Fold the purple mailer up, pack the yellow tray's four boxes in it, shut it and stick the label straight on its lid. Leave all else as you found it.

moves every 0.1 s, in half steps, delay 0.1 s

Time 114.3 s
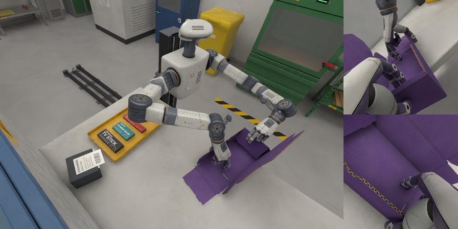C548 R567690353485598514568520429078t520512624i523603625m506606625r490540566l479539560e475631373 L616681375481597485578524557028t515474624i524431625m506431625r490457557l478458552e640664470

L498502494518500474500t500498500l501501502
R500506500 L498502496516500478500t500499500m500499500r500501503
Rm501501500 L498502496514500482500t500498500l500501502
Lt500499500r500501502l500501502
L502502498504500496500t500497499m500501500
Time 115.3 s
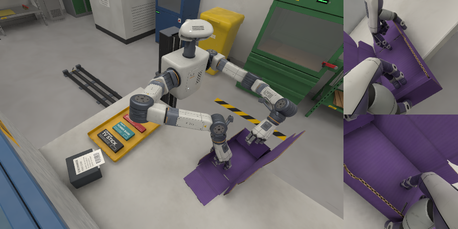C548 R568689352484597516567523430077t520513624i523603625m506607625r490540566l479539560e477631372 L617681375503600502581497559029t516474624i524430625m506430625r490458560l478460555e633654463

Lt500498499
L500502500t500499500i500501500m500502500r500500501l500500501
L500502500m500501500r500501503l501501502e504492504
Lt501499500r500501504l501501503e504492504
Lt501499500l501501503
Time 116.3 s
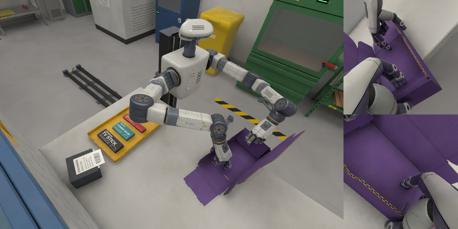C548 R568689352484597516567523430077t520513624i523603625m506607625r490540566l479539560e477630372 L616681375503600502581497559030t515476624i524431625m506431626r490460563l479461557e634653463

Re504488498 Lr500500501e504496504
Re504486496 Le504494504
Re504484496 Le504492504
Re506480496 Le504490504
Re506478494 Li500499500e504488504
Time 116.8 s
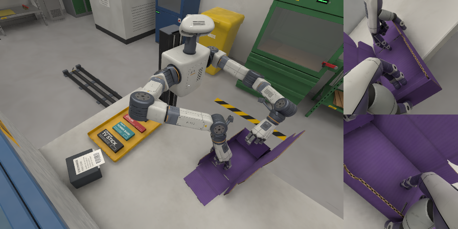C548 R568689352484597516567523430077t520513624i523603625m506607625r490540566l479539560e477626372 L616681375503600502581497559030t515476624i524431625m506431626r490460564l479461558e634651464

Re506476494 L500504500e504486504
Re506476494 Le504486506
Re508474494 Li500501500e502484504
Re508472494 L502504498i500501500r500500501e502482504
Re510472494 Le502480504
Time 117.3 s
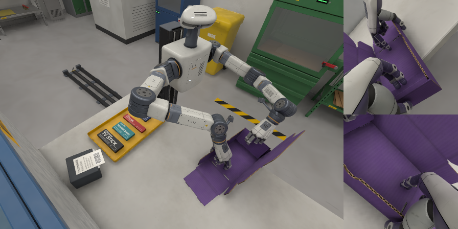C548 R568689352484597516567523430077t520513624i523603625m506607625r490540566l479539560e478620371 L616681375503600502581497559030t515476624i524430625m506430626r490460564l479461558e635647465

Re510472494 Lm500500499e500480504
Re512470494 Le500480504
Re512472494 Le498480504
Re514472494 Lm500500501e498480502
Re514472494 Le498480502
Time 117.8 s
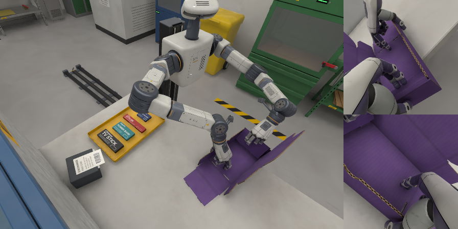C548 R568689352484597516567523430077t520513624i523603625m506607625r490540566l479539560e480612369 L616681375503600502581497559031t516476624i524430625m506430625r490460565l479461558e635641466

Re514474494 Lt499500500e496482502
Re514474494 Le496480502
Re514476494 Le496478502
Re514476494 Lm500501499e494478502
Re516474494 Le494478500
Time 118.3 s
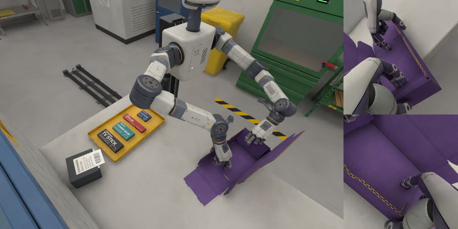C548 R568689352484597516567523430077t520513624i523603625m506607625r490540566l479539560e482604368 L616681375503600502581497559031t515476624i524430625m506430626r490460565l479461558e634636466

Re516474496 Le494478500
Re516478496 Le492480500
Re516478496 L502500498e492480500
Re516480496 Le492480500
R500508500e516482496 Lt500499500e492480500
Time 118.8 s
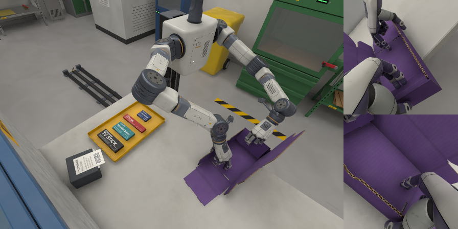C548 R568689352484597516567523430077t520513624i523603625m506607625r490540566l479539560e486597367 L616681375503600502581497559031t515476624i524430625m506430625r490460565l479461558e632630466

Re516482496 Le492478500
Re516482496 Le492480498
Re512486498 Le492486498
R500506500e510492498 Le494490500
Re508494498 L500500498e496492500
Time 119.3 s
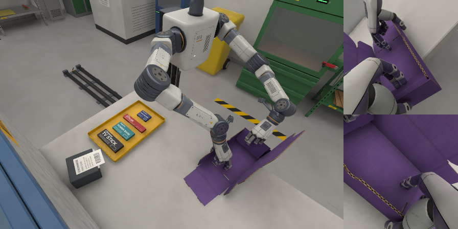C548 R568689352484597516567523430077t520513624i523603625m506607625r490540566l479539560e489592366 L616681375503600502581497559031t515476625i524430625m506430625r490460565l479461558e630625466

Le496492498
hold
hold
hold
R502506500 L502500500
R504506502 L504500502 B501500498
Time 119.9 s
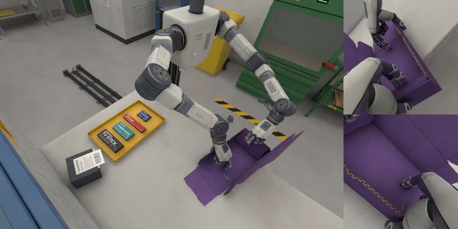C548 R568689352484597516567523430077t520513624i523603625m506607625r490540566l479539560e489591366 L616681375503600502581497559031t515476625i524430625m506430625r490460565l479461558e629624465

R506506504504498502500 L506502504 B501500497
R508506506 L508502506500498500500 B502500496
R510506508502496502500 L508502510 B502500494
R512506508 L510502512500496500500 B503500492
R514506510504496502500 L512502514500496500500 B503500491
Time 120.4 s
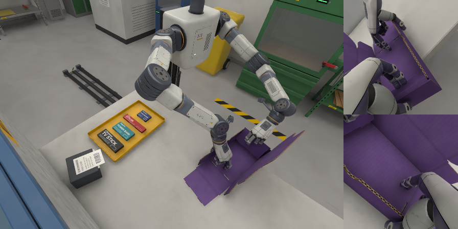C548 R568689352484597516568523430077t520513624i523603625m506607625r490540566l479539560e489591366 L616681375503600502581497558031t515476625i524430625m506430625r490460565l479461558e632625466

R516506510504496502500 L514502516500496500500 B504501490
R518506512502494502500 L516502520500496500500 B504501489
R520506516502494502500 L518502522500494500500 B505500487
R522506516504494502500 L518502524502494500500 B505500486
R522506516504494502500 L518502524502494500500 B506501485
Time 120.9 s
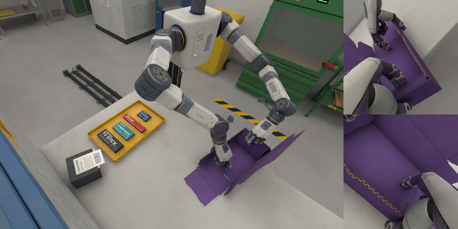C548 R568689352484597516568523430077t521513624i523603625m506607625r490540566l479539560e489592366 L617681375503600501581497559031t515476625i524430625m506430625r490460565l479461558e638626467

R524506518502492502500 L520502528500494500500 B506501484
R526506520502492502500e532500498 L522502530500492500500 B507501482
R528506520502492502500e534498498 L522502532500492500500 B507502481
R528506522504492502500e532500498 L522502532500492500500 B507502480
R530506522504492502500e532504498 L524502534500492502500 B508501480
